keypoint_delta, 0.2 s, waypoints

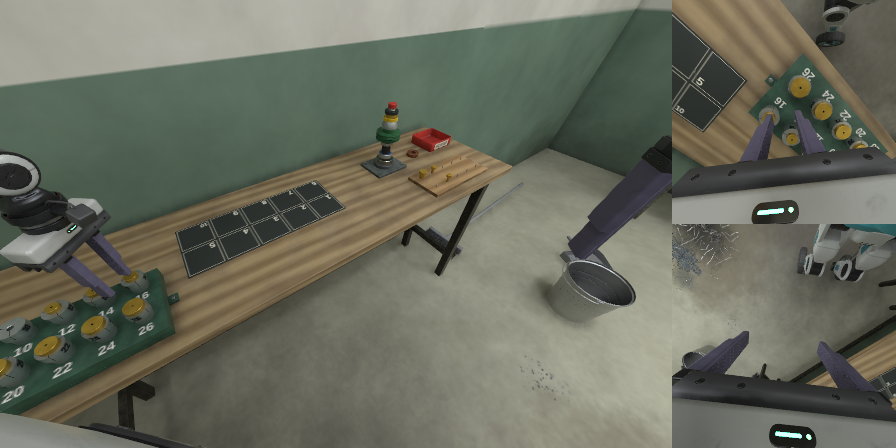R 361 223 180, 0 100 0, -98 0 21, 128. L -458 441 286, -1 100 -1, -5 -1 -100, 40. Base. Camera 549, 0 70 72, 100 0 0

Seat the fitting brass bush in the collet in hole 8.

R500500500500500500500500500 L531500540500500502500500502
